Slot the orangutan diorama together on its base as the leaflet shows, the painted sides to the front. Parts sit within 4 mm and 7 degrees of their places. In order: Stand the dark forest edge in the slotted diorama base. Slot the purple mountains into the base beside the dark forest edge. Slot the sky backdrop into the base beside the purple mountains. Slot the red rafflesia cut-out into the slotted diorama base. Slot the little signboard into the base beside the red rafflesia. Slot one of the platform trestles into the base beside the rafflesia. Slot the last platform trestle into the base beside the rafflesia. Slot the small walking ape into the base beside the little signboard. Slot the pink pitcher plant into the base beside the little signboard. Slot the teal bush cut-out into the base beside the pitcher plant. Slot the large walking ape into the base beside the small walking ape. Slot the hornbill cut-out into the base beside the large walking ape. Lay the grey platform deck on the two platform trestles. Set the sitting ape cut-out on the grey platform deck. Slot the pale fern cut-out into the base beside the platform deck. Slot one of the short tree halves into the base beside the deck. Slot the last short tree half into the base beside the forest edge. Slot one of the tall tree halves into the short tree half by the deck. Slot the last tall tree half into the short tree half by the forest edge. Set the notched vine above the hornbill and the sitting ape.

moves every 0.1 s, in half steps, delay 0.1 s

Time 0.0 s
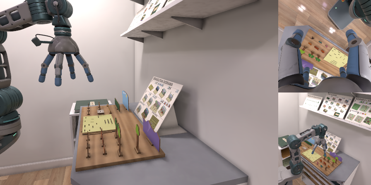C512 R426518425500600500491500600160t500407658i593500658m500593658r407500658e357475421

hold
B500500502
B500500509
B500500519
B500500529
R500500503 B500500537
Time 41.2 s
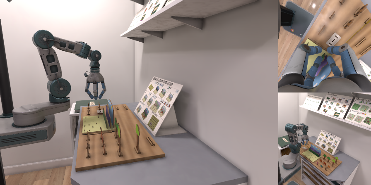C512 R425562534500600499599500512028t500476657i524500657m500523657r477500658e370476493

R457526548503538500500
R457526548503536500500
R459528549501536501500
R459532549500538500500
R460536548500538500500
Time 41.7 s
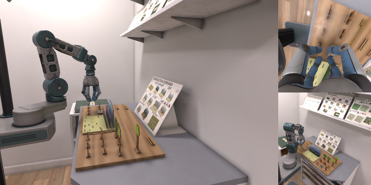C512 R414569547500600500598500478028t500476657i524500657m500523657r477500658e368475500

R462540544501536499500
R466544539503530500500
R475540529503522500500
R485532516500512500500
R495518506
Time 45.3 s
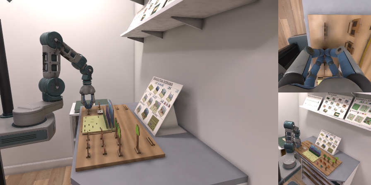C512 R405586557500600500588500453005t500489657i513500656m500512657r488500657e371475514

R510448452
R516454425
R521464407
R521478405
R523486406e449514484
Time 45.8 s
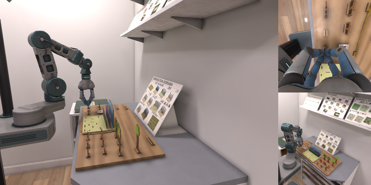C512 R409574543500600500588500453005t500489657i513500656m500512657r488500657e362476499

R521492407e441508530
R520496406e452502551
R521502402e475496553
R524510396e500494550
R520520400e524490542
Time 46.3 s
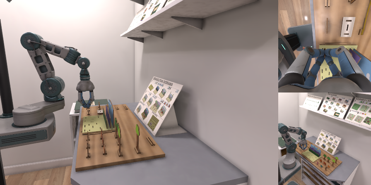C512 R415572516500600501588500453005t500489657i513500656m500512657r488500657e350478504

R519530410e542488529
R515534432499502499500e549488516
R510534460t500510495m499482489
R504526484
R501514496
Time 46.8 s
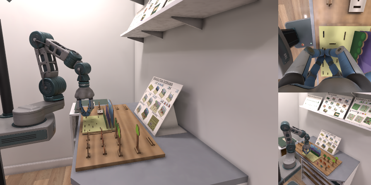C512 R419580499500600501588500452005t500488657i513500656m500512657r488500657e359475511

hold
hold
R499500499
R497504497499500501500
R493506496497500500500
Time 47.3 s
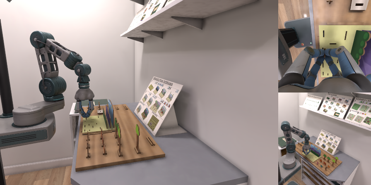C512 R419581498500600500588500452005t500488657i513500656m500512657r488500657e360475510

R491506497497498500500
R491506497497498500500
R496510499m499482489
R499512499m499482489
R500512500m499482489
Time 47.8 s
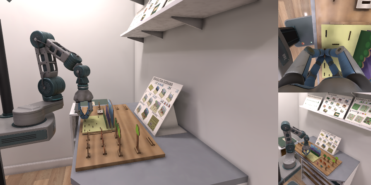C512 R417583498500600498588499453005t500488657i513500656m500512657r488500657e360475511

R500510500m499482489
R500510500m499482489
R500510500m499482489
R500508500m499482489
Rm498482489
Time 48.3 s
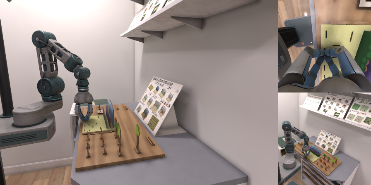C512 R417586498500600498588499453005t500488657i513500656m500512657r488500657e363475510

Rm498482489
Rm498482489
Rt500507497i490500495m499487493r512500494
Rt500502499i497500498m500496498r503500498
Rt500499500i501500500m500501500r499500500
Rt500497500i503500500m500503500r497500500
Rt500494500i505500500m500506500r494500500
Rt500491500i509500500m500508500r491500500
Rt500491500i509500501m500509500r491500500
Rt500496500i504500501m500504500r496500500
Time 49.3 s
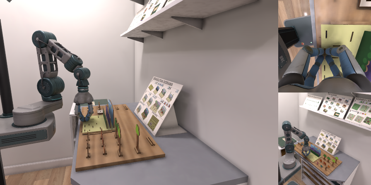C512 R417586498500600498588499453016t500482657i518500657m500518657r482500657e363475510

Ri500500501
hold
Rm500499500
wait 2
R500486500
R500472503
R496456516
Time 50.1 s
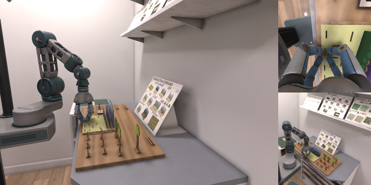C512 R417585498500600498588499453024t500478657i522500658m500522657r478500657e362475510

R495448534t500498500i502500500m500502500r498500500
R492454561e458498504
R488466582501500501500e466496501
R483480594e477498498
R486490597503500500500
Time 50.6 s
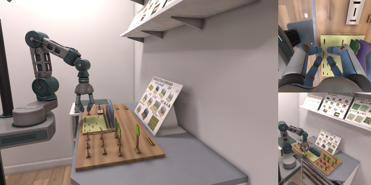C512 R415574510500600498588499453027t500476657i523500658m500523657r477500657e352475512

R487506598
R487516595503500500500
R487530581
R492538564
R494540538503500500500
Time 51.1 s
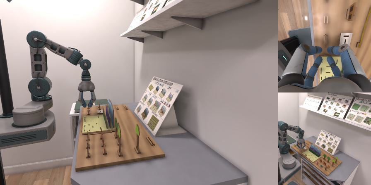C512 R411576534500600499588499452028t500476657i524500658m500523657r476500657e353475513

R498532517
R499518504
hold
hold
hold
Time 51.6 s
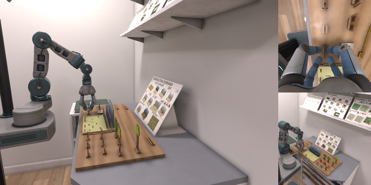C512 R410583539500600500588500452028t500476657i524500658m500523657r476500657e357475515

hold
R500510500
R500520500
R500524500
R501520499
R499512499
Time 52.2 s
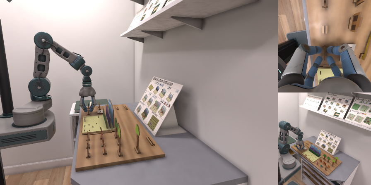C512 R411586539500600500588500452028t500476657i524500658m500523657r476500657e359476516

hold
R500500500
Rt500504500i494500500m500495500r504500500
hold
Rm500495500r504500500
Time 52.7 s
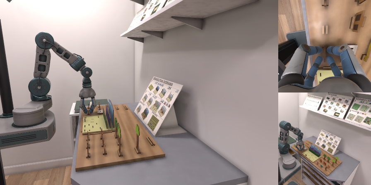C512 R411588539500600500588500452025t500478657i522500658m500522657r478500657e360476516

Rt500504500i494500499m500495500r504500500
Rt500504500i494500499m500495500r504500500
Rt500504500i495500500m500495500r504500500
Rt500504500i496500500m500495500r504500500
Rt500504500i501500500m500495500r504500500
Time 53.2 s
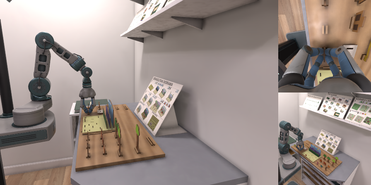C512 R411587539500600500588500452012t500484657i514500657m500515658r483500657e360476516

Rt500499500i501500500m500497500r500500501
Rt500503498i492500496m500493496r506500497
Rt500508495i484500492m500487492r513500493
Rt500512494i481500490m500482489r518500490
Ri484500491
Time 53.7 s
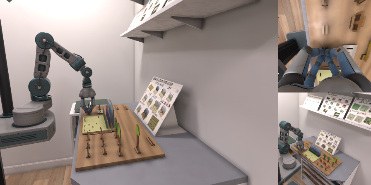C512 R411587539500600500588500452008t500485657i512500657m500512657r485500657e360476516

Rm500484490
Rt500509495
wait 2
R500486500
R501470496
R505454474
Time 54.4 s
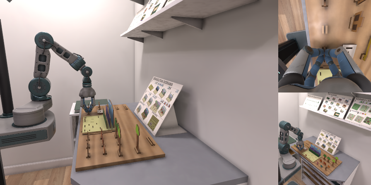C512 R411587539500600500588500452006t500486656i511500656m500511657r486500657e360476516

R511448450
R518454426
R521466407
R523476398
R523484395
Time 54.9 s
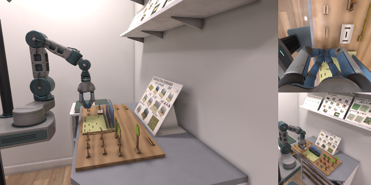C512 R415574522500600501588500452006t500486656i511500656m500511657r486500657e352475511

R523492395
R525498395
R525506395
R524514396
R520524406
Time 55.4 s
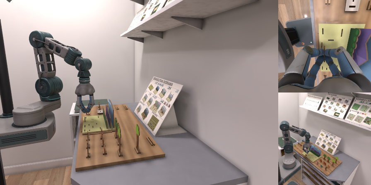C512 R421574494500600501588500452006t500486656i511500656m500511657r486500657e358475512

R518532420
R511534447
R506530473
R501518493
hold
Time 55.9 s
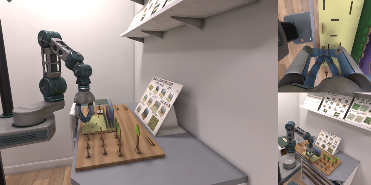C512 R424581479500600501588501452006t500486656i511500656m500511657r486500657e372475507

hold
hold
R500502500m499484490r516499490
R497504497m499484490r516499490
R494506497497500500500m499484490r516499490
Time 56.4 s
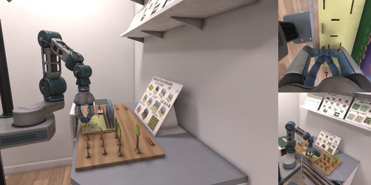C512 R424582480500600500588500452006t500486656i511500656m500511657r487500656e372475507

R491506497m499484491
R494508500499500501500m499484491r516499491
R499510499m499484491r516499491
R501512499m499484491r516499491
R500512500m499484491r516499491
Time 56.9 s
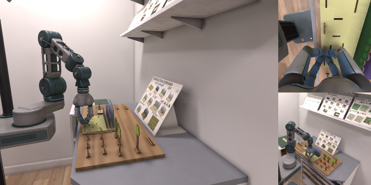C512 R423584479499600499588500452006t500486656i511500656m500511657r486500656e373475507

R499512501m499484491r516499491
R500512500m499484491r516499491
R500508500m499484491r516499491
Ri485499492m498484491r516499491
Ri485499492m498484491r516499491
